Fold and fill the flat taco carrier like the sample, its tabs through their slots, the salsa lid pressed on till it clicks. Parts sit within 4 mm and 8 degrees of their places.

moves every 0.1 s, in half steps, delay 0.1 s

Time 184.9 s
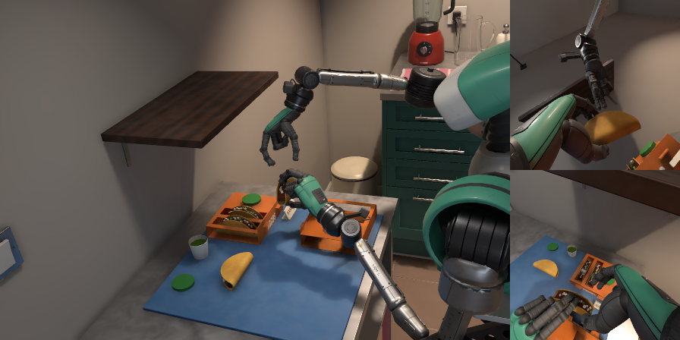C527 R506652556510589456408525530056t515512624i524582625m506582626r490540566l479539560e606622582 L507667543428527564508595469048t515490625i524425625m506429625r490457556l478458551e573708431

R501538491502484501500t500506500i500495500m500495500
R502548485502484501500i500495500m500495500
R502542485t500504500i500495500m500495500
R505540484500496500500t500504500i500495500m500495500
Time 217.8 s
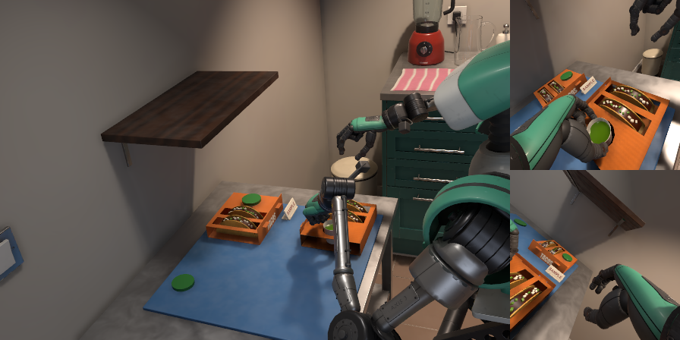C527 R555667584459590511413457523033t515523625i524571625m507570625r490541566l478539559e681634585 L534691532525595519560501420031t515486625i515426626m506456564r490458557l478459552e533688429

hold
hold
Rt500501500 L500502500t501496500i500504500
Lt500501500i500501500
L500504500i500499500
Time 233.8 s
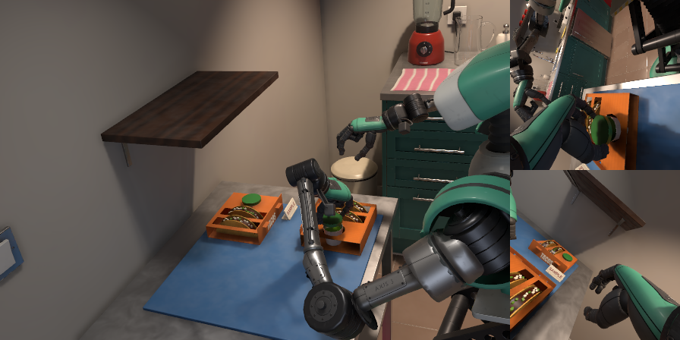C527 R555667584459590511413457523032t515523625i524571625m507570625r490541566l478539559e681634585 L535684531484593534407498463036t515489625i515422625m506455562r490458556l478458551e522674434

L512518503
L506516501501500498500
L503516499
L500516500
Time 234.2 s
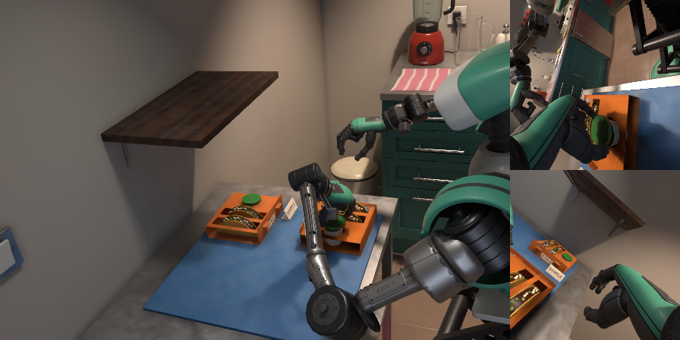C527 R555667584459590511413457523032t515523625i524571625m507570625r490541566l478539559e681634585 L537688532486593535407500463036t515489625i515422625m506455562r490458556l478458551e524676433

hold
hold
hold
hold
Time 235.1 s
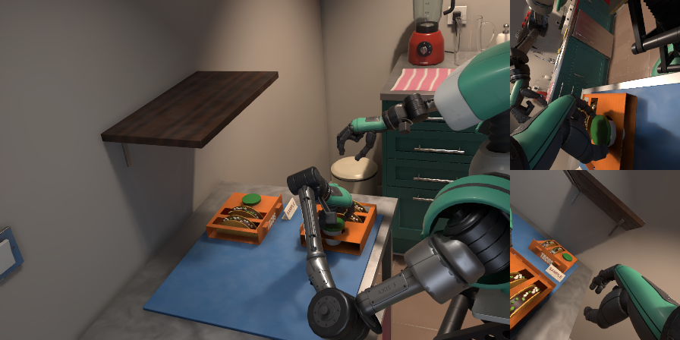C527 R555667584459590511413457523032t515523625i524571625m507570625r490541566l478539559e681634585 L536689532487592536407501463035t514488624i515422625m506455562r490458556l478458551e524677433

hold
Lt504488499r500499500
hold
hold
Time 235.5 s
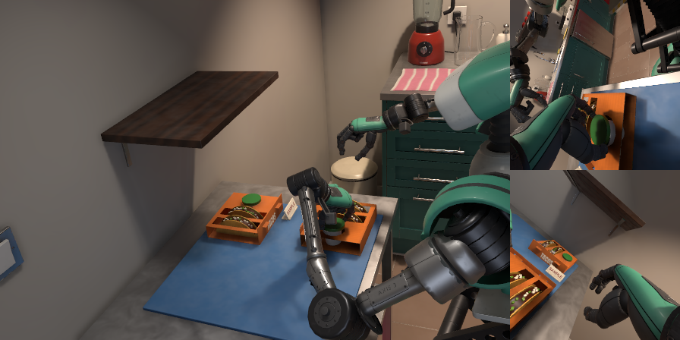C527 R555667584459590511413457523032t515523625i524571625m507570625r490541566l478539559e681634585 L536689532487592536407501463035t514488624i515421625m506455562r490457556l478458551e524677433

hold
L496502500501502498500
L494500499
L494504499501500498500
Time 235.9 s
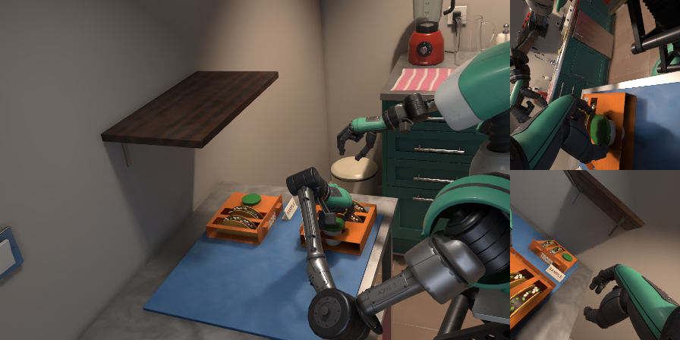C527 R555667584459590511413457523032t515523625i524571625m507570625r490541566l478539559e681634585 L536689532487592537407502464035t515488624i515421625m506455562r490457556l478458551e524677433

L496508500
L498508499
L498508499500500500500
hold
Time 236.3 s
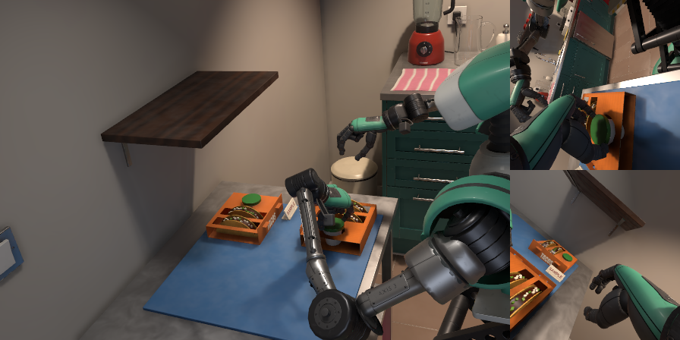C527 R555667584459590511413457523032t515523625i524571625m507570625r490541566l478539559e681634585 L535689532487592537407502463035t515488624i515421625m506455562r490457556l478458551e524677432

hold
L497502498
L497500498
L496504500
L497508501
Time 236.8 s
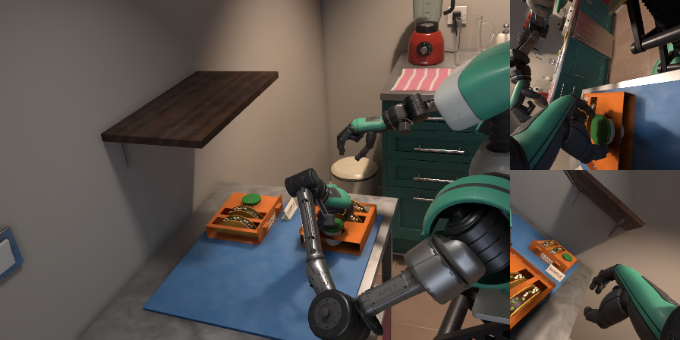C527 R555667584459590511413457523032t515523625i524571625m507570625r490541566l478539559e681634585 L535689532487592537407502463035t515488624i515421625m506455562r490457556l478458551e524677432

hold
L498508499t501489499
hold
hold
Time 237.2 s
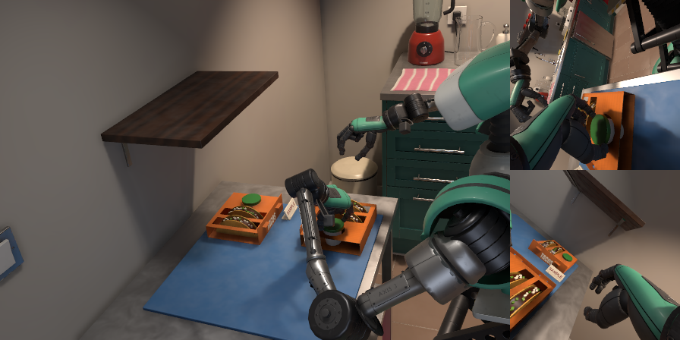C527 R555667584459590511413457523032t515523625i524571625m507570625r490541566l478539559e681634585 L535690532487592537407502463035t514488624i515421625m506455562r490457556l478458551e524677432

hold
L498502499
L498498499
L497500501499500497500
L496502500
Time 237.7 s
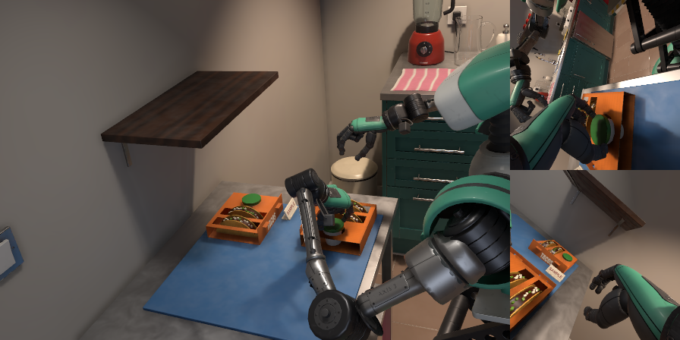C527 R555667584459590511413457523032t515523625i524571625m507570625r490541566l478539559e681634585 L535689531487592537407502463035t515488624i515421625m506455562r490457556l478458551e524677432

L498506499
L498508499
hold
hold
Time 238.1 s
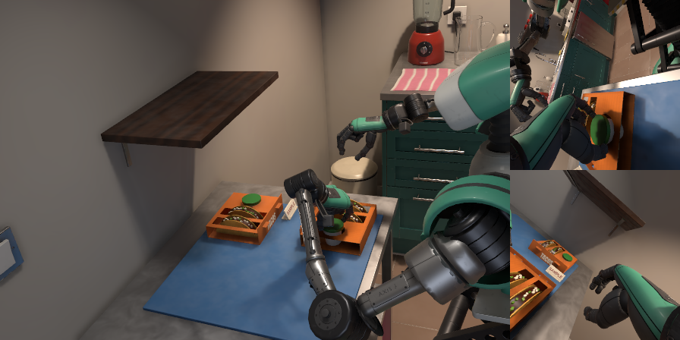C527 R555667584459590511413457523032t515523625i524571625m507570625r490541566l478539559e681634585 L535690531488592537407503463035t514488624i515421625m506455562r490457556l478458551e524677432

hold
Lt501495500i500506500
Lt501500500i500501500
Lt500501500i500499500
Lt500502500i500499500
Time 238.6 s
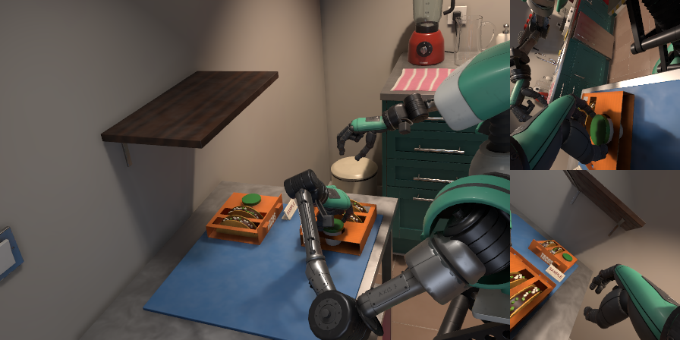C527 R555667584459590511413457523032t515523625i524571625m507570625r490541566l478539559e681634585 L535690531488592537407502463037t514489624i515420626m506455562r490457556l478458551e524677432

Lt500502500i500498500
Lt500503500i500498500
Lt500507500i500492500m500501504r500502503l500502503
L500500500t501512500i500487500m500501506r500503504l500501503
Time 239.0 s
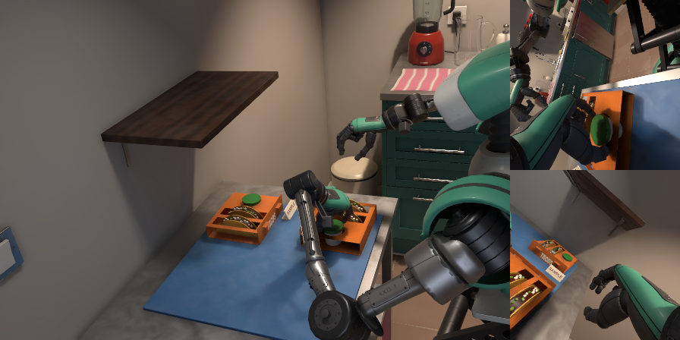C527 R555667584459590511413457523032t515523625i524571625m507570625r490541566l478539559e681634585 L535690531488592537407503463041t514492624i515417626m506455562r490457556l478458551e524677432

Lt501513500i500485500m500500506r500502506l501502506
Li500491500m500500506l500501503
Lm500500506l500500503
Lr500500502l500500502
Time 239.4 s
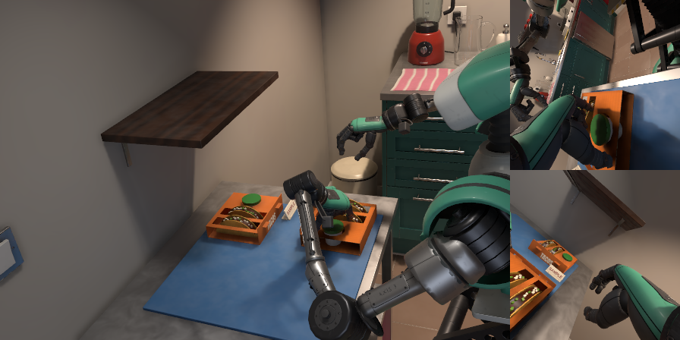C527 R555667584459590511413457523032t515523625i524571625m507570625r490541566l478539559e681634585 L535690531488592537407503463062t514505624i515401626m506456571r490460562l478460556e524677432

Lr500500502
L500496500r500500502
Lr500500502l501500501
hold
L500492500
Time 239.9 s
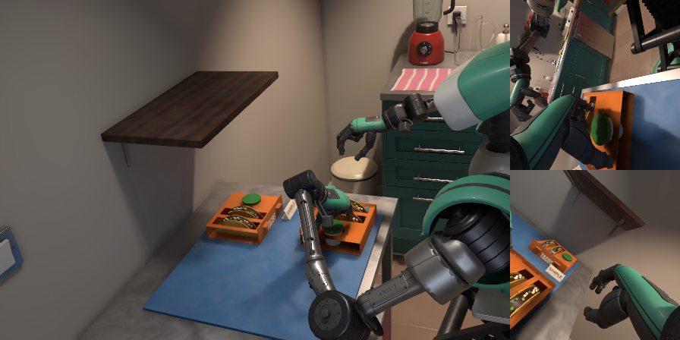C527 R555667584459590511413457523032t515523625i524571625m507570625r490541566l478539559e681634585 L535690531488592537407503463063t515506624i515401626m506456574r490460565l479460559e524677432

L501480498l500501501
L508474502498500496500
L520476509493500489500
L532482517488502481500
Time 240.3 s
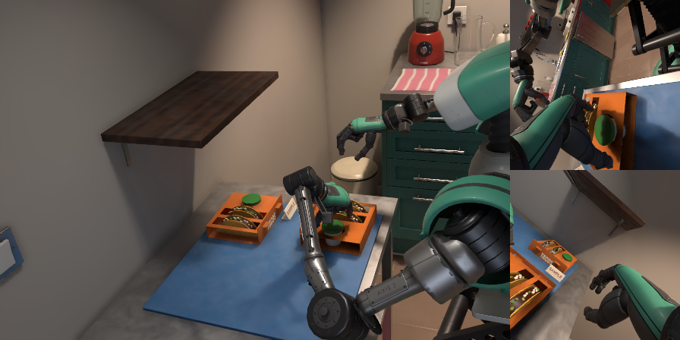C527 R555667584459590511413457523032t515523625i524571625m507570625r490541566l478539559e681634585 L535687531489592537407503463063t515506624i515401626m506456574r490460566l479461560e523676433

L539488521485502477500
L540490519484502479500
L538492518484500479500
L530494513489500484500
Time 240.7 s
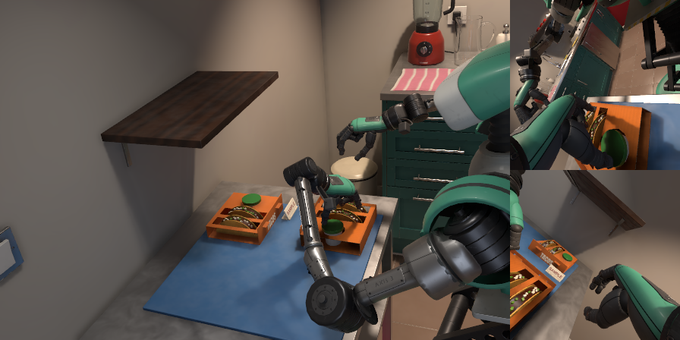C527 R555667584459590511413457523032t515523625i524571625m507570625r490541566l478539559e681634585 L543684535502596528408513464063t515506624i515401626m506456574r490460566l479461560e524675441

hold
hold
hold
L502506501
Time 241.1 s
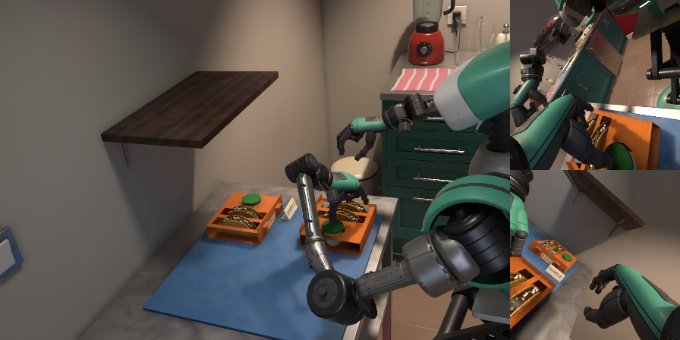C527 R555667584459590511413457523032t515523625i524571625m507570625r490541566l478539559e681634585 L547684536509597523409517463063t515506624i515401626m506456574r490460566l479461560e525675445

L506514501
L504520500
L503520499
L500520500
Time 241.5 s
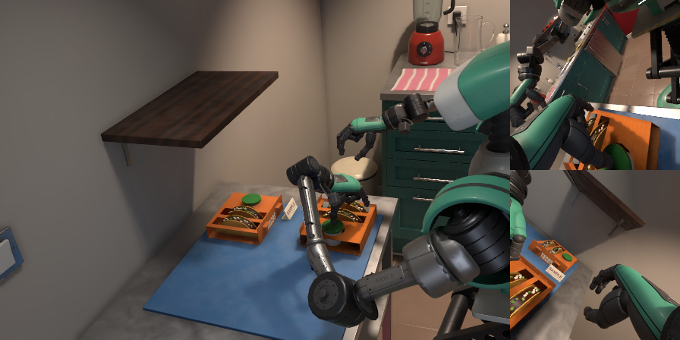C527 R555667584459590511413457523032t515523625i524571625m507570625r490541566l478539559e681634585 L547686537509597523409517463063t515506624i515401626m506456574r490460566l479461560e525676444

L498528499
L497534501t502499501
L495538501t503498501
L494538503t504498501
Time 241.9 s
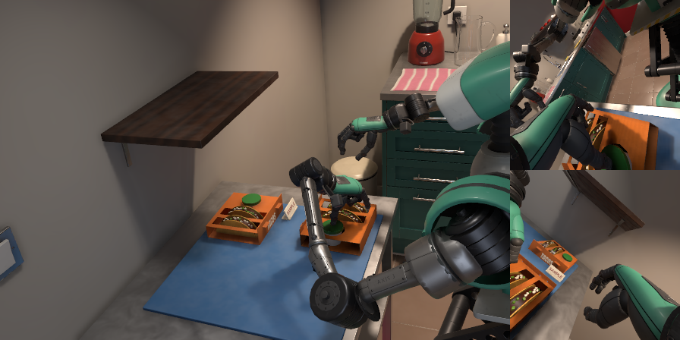C527 R556667584458590511413457523032t515523625i524571625m507570625r490541566l478539559e681634585 L548687536506597523408515463064t512507624i515401626m506456574r490460566l479461560e526676444

Lt505497501
Lt506496501
L490532501t507496501
L492518502
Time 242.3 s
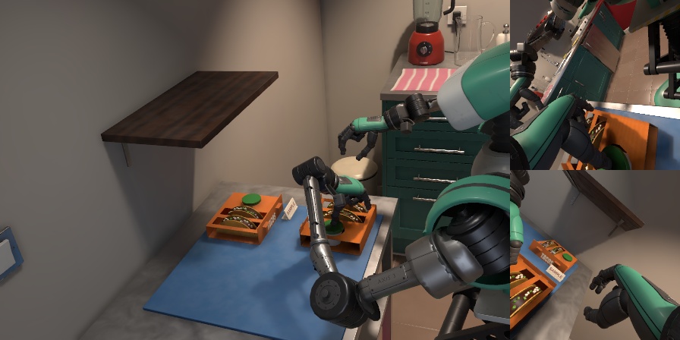C527 R556667584458590511413457523032t515523625i524571625m507570625r490541566l478539559e681634585 L548687536504597523408512462064t512508624i515401626m506456574r490460566l479461560e525676444

L492504502t508496502
L494488503t508497502
L497478501t507497501
L501480498t504499500
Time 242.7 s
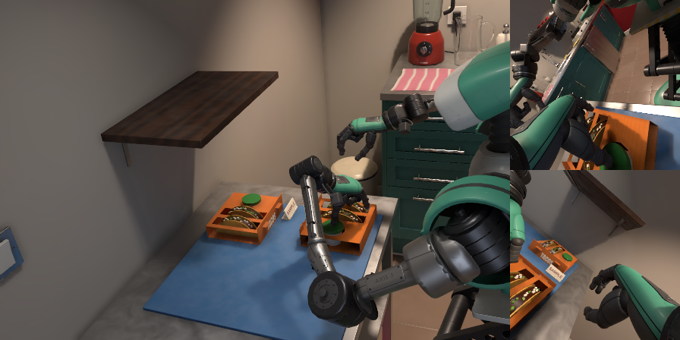C527 R555667584459590511413457523032t515523625i524571625m507570625r490541566l478539559e681634585 L547686537506597522408514462061t516504625i515401626m506456574r490460566l479461560e525676444

Lt497502499
Lt495503499
hold
hold
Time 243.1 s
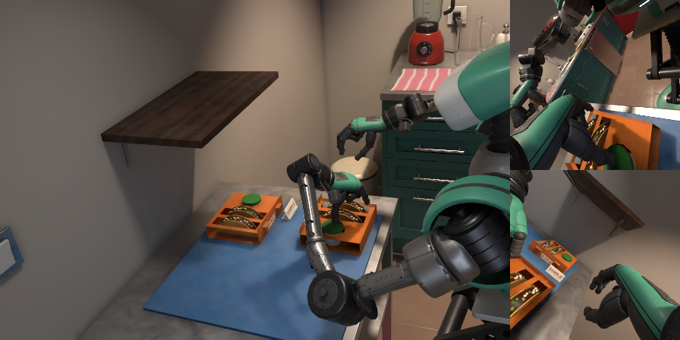C527 R555667584459590511413457523032t515523625i524571625m507570625r490541566l478539559e681634585 L547684536509597523409517463062t516505625i515401626m506456574r490460566l479461560e525676445

L483504493505500508500t499496500i500503500e491494483
L469508486510500518500
L458512480515498523500i500503500
L461514479513498521500t500497500i500503500
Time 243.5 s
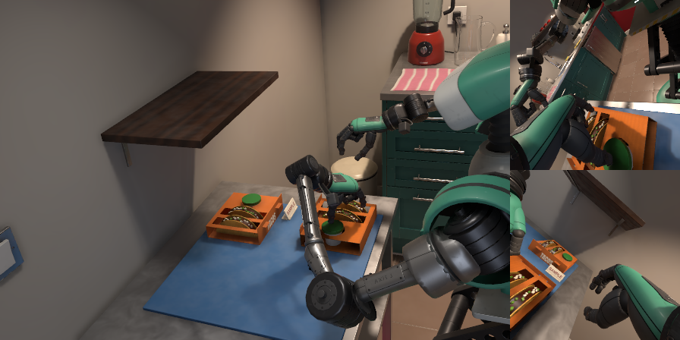C527 R555667584459590511413457523032t515523625i524571625m507570625r490541566l478539559e681634585 L544685535504596526408513463057t515502625i515404626m506456574r490460566l479461560e524675442

L463514480511498520500i500503500
L468516483510500518500t500497500i500503500
L480522491507500511500i500503499
L492524498t500498499
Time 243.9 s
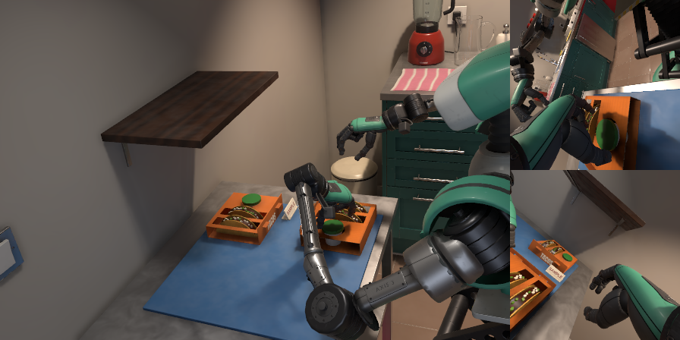C527 R555667584459590511413457523032t515523625i524571625m507570625r490541566l478539559e681634585 L535688532489593535407503463051t515498625i515408626m506456574r490460566l479461560e523676433

L500518500t500498500i500503500
Lt500497500i500506500
Lt500495500i500506500
Lt500497500i500505500
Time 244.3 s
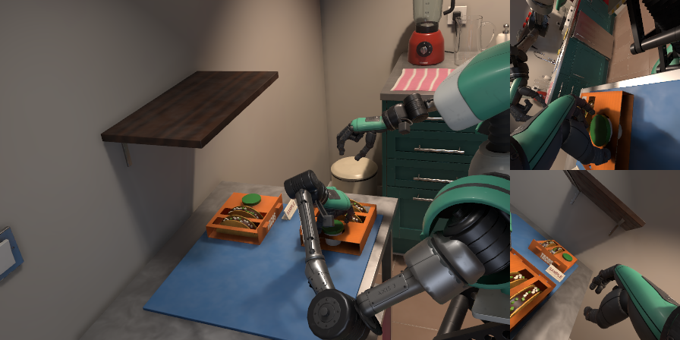C527 R555667584459590511413457523032t515523625i524571625m507570625r490541566l478539559e681634585 L535691532488593535407502463045t515495625i515414625m506456574r490460566l479461560e524677432

Lt500497500i500505500
Lt500496500i500505500
Li500505500
Lt500497500i500505500
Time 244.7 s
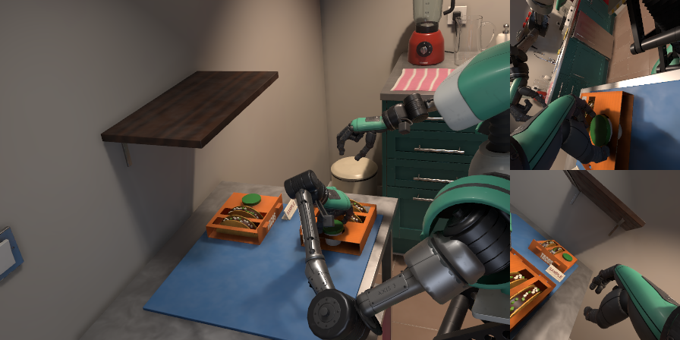C527 R555667584459590511413457523032t515523625i524571625m507570625r490541566l478539559e681634585 L535691532488593535407502463038t515491625i515420625m506456574r490460566l479461560e524677432

Lt500499500i500502500
L500498500t500495500i500505500m500500499r500500499l500499499
L500488500t500490499i501509499m500500497r500500497l501500497
L500478500t500488499i501511499l501500497
L500472500t501487499i502513498m500500497r500500497l501500497
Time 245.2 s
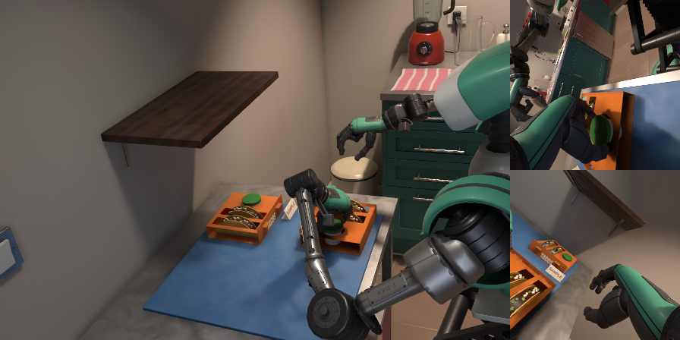C527 R555667584459590511413457523032t515523625i524571625m507570625r490541566l478539559e681634585 L535689532488593535407502463035t515489624i515422625m506456571r490460563l479461557e523676433

L500474500i501513498m500500497r500500497l501500497
L501482498m500500497r500500497
Lm500500497r500500497l500500498
hold
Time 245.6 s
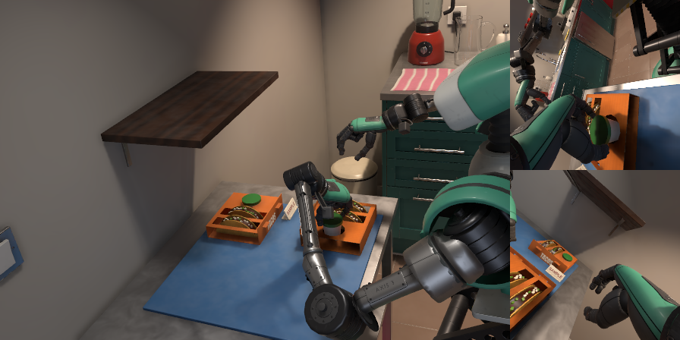C527 R555667584459590511413457523032t515523625i524571625m507570625r490541566l478539559e681634585 L535685531488593535407502463035t515489625i515422625m506456568r491460560l479461554e522675434

L500500500t500487499m500500497r500499497l500499498
hold
Lm500500497
Lm500499498r499499499l500499499
hold
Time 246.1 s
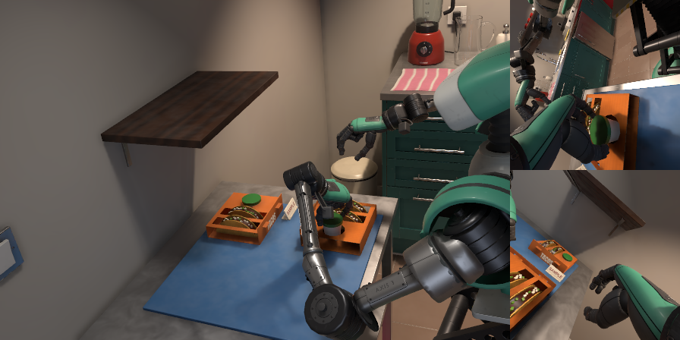C527 R555667584459590511413457523032t515523625i524571625m507570625r490541566l478539559e681634585 L535685532488593535407502463035t515489625i515422625m506456563r490459557l479460552e522675434

L502504501
L503512502499500502500r500499499l500499499
L503520502
L504520500499502502500
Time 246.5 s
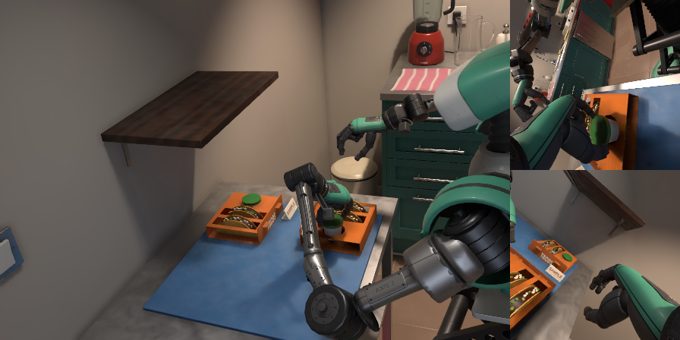C527 R555667584459590511413457523032t515523625i524571625m507570625r490541566l478539559e681634585 L536688532487593535407501463036t515489625i515422625m506455563r490458556l478458551e523675434

L503518499
L500516500
L500512500
hold
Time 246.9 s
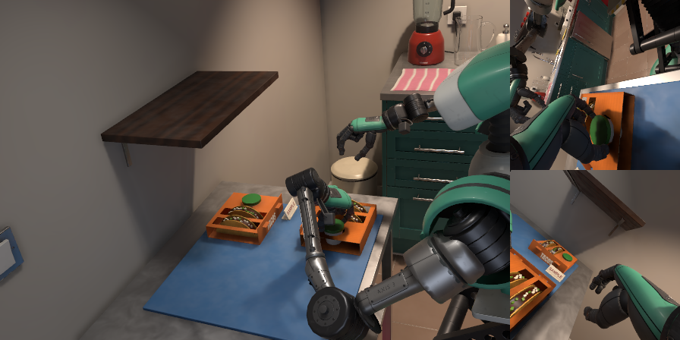C527 R555667584459590511413457523032t515523625i524571625m507570625r490541566l478539559e681634585 L536691532487593535407501464036t515489625i515422625m506455563r490458556l478458551e523676433

hold
hold
L500502500t500494500i501506500
Lt501500500i500501500
Lt500501500i500499500
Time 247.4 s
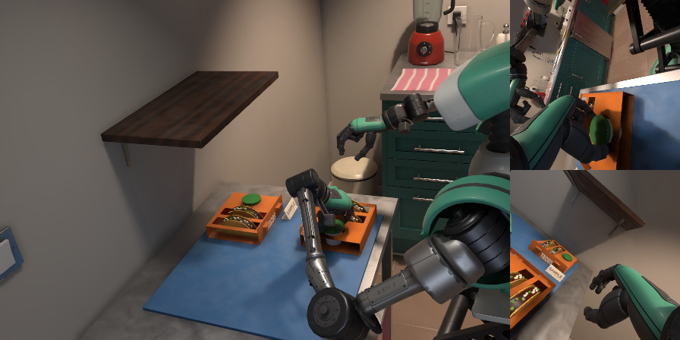C527 R555667584459590511413457523032t515523625i524571625m507570625r490541566l478539559e681634585 L536691532487593535407501464037t515490625i515422625m506455563r490458556l478458551e524676433

Lt500501500i500498500
Lt500502500i500498500
Lt500502500i500497500
Lt500506500i500492500m500501504r500500503l500501503
Lt500504500m500502507r500501504
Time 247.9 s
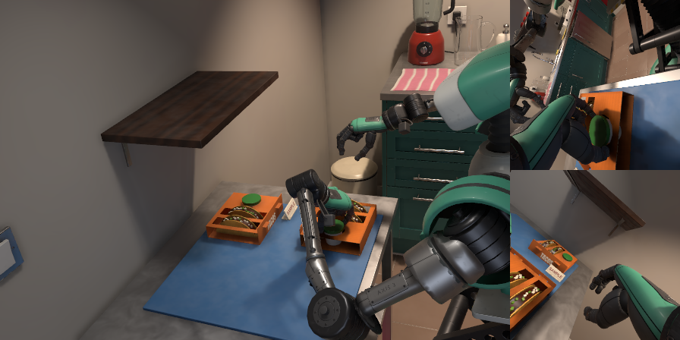C527 R555667584459590511413457523032t515523625i524571625m507570625r490541566l478539559e681634585 L536691532487593535407501464041t515493625i514419625m506455563r490458556l478458551e524677433

Lt500501500m500502507r500502507l501502506
Lm500500506
Lm500499504r500500504l500500503
Lm500499503r500500502l500500502
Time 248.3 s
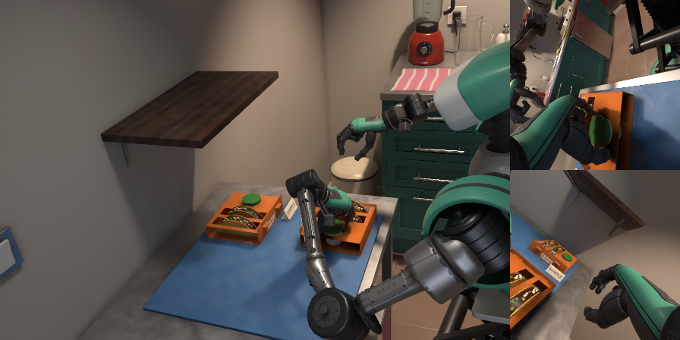C527 R555667584459590511413457523032t515523625i524571625m507570625r490541566l478539559e681634585 L536691532487593535407501464046t515495625i514412625m506457571r490460563l479461557e524677433

Li501499500r500500502
hold
L501488498l500500501
L503470495
L502454489
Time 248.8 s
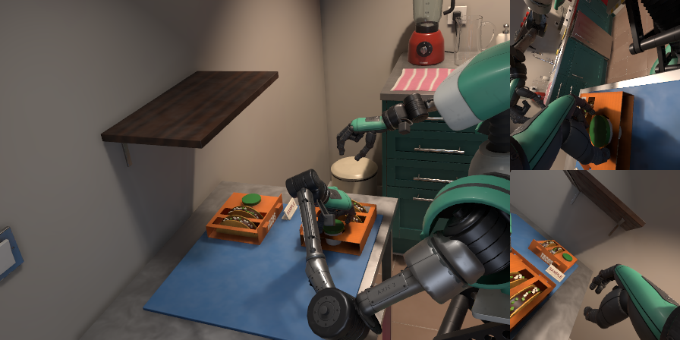C527 R555667584459590511413457523032t515523625i524571625m507570625r490541566l478539559e681634585 L536691532487593535407501464047t515495625i515412625m506456574r490460566l479461559e524676433

L496450484
L486446473
L473444459
L466446455
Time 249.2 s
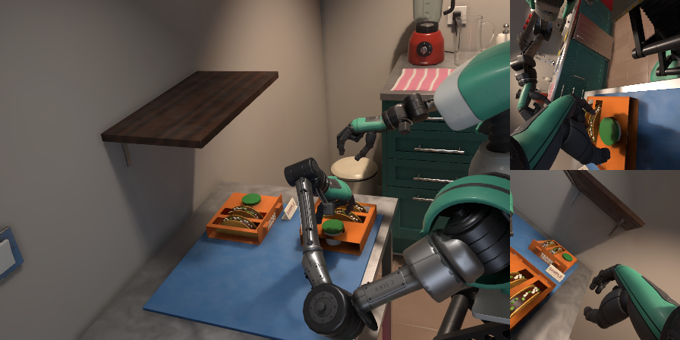C527 R555667584459590511413457523032t515523625i524571625m507570625r490541566l478539559e681634585 L535681529487593535407501464047t515495625i515412625m506456574r490460566l478460559e521673433

L470456459
L481470473498500499500
hold
hold
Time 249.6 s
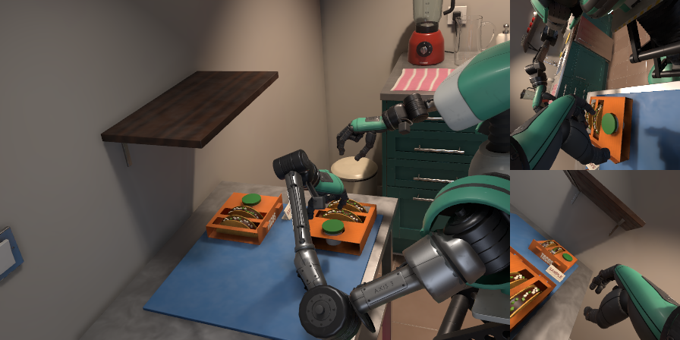C527 R555667584459590511413457523032t515523625i524571625m507570625r490541566l478539559e681634585 L529672521487593535407501464047t515495625i515412625m506456574r490460566l478460559e519669428

hold
hold
hold
hold
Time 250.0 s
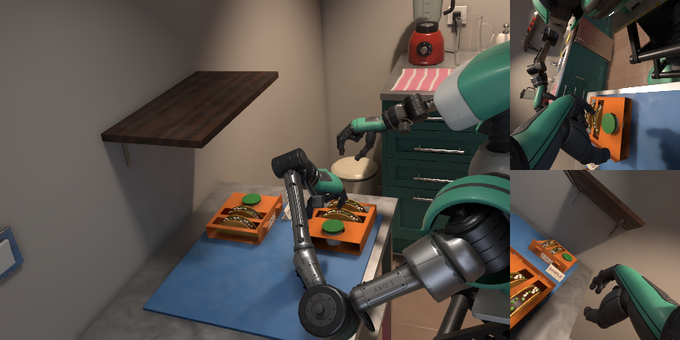C527 R555667584459590511413457523032t515523625i524571625m507570625r490541566l478539559e681634585 L529672520488593534407501464047t515495625i515412625m506456574r490460566l478460559e519669428

hold
hold
hold
hold
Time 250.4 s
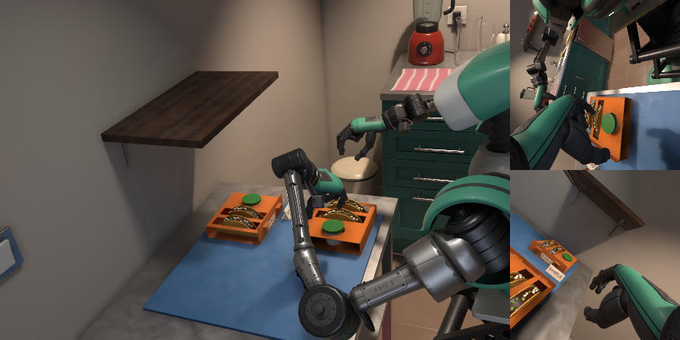C527 R555667584459590511413457523032t515523625i524571625m507570625r490541566l478539559e681634585 L529672520488593534407501464047t515495625i515412625m506456574r490460566l478460559e519669428

hold
hold
hold
hold
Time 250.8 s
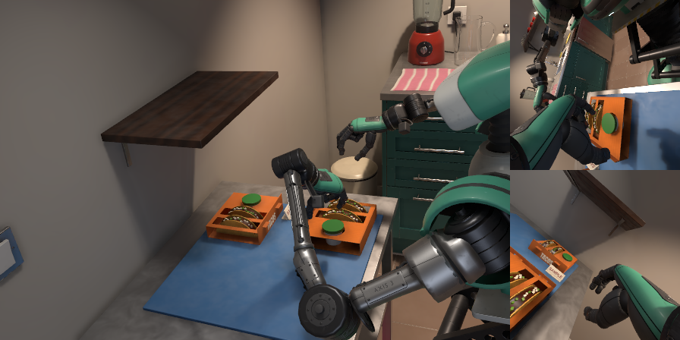C527 R555667584459590511413457523032t515523625i524571625m507570625r490541566l478539559e681634585 L529672520488593534407501464047t515495625i515412625m506456574r490460566l478460559e519669428

done
